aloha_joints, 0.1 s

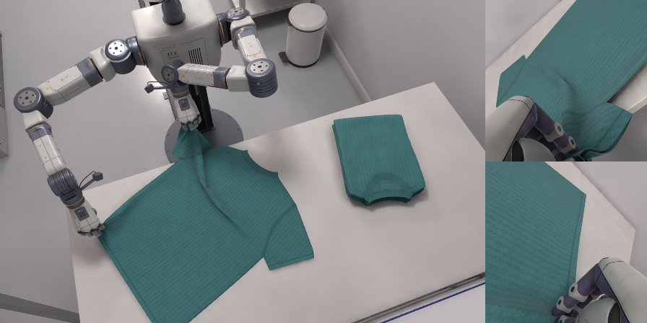R joints 80 77 -86 90 85 -47 2, 580 -471 53, 0 -2 -100, 98 19 0, 0, tips 14 41 124, 22 51 126, 4 52 126, -12 47 122, -27 49 109. L joints 103 -1 -94 129 68 -102 129, 324 -72 114, 0 0 -100, -100 0 0, 0, tips 16 -36 124, 22 -50 125, 3 -45 124, -12 -47 122, -27 -49 109. Torso joints 597. Base. Camera 1152 -85 1333, -45 12 -89, 32 95 -4
[1.793, -0.018, -1.646, 2.256, 1.194, -1.786, 2.244, 0.00, 0.016, -0.036, 0.124, 0.022, -0.050, 0.125, 0.003, -0.045, 0.124, -0.012, -0.047, 0.122, -0.027, -0.049, 0.109, 1.389, 1.343, -1.494, 1.562, 1.485, -0.828, 0.043, 0.00, 0.014, 0.041, 0.124, 0.022, 0.051, 0.126, 0.004, 0.052, 0.126, -0.012, 0.047, 0.122, -0.027, 0.049, 0.109, 0.597, 0.000, 0.000, 0.000]

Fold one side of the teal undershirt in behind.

[1.817, -0.012, -1.655, 2.263, 1.208, -1.762, 2.250, 0.00, 0.020, -0.073, 0.104, 0.018, -0.026, 0.113, 0.006, -0.037, 0.119, -0.012, -0.047, 0.122, -0.028, -0.049, 0.109, 1.388, 1.353, -1.494, 1.574, 1.488, -0.825, 0.052, 0.00, 0.020, 0.080, 0.103, 0.018, 0.027, 0.114, 0.005, 0.040, 0.120, -0.012, 0.048, 0.122, -0.028, 0.049, 0.109, 0.596, 0.000, 0.000, 0.000]
